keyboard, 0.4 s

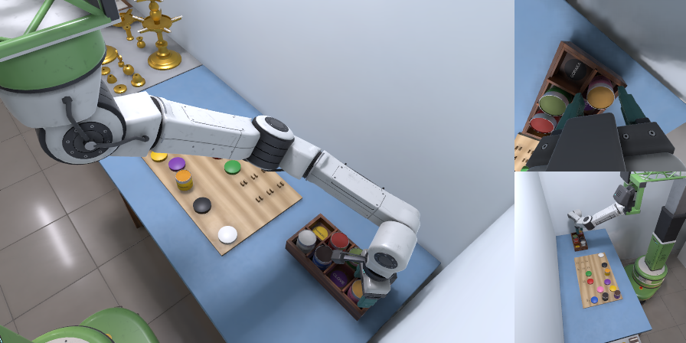R 284 855 320, 0 100 0, -7 0 -100, 64. Base. Camera 935, 2 78 63, 100 -3 0

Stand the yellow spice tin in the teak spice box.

> a27 r48 w19
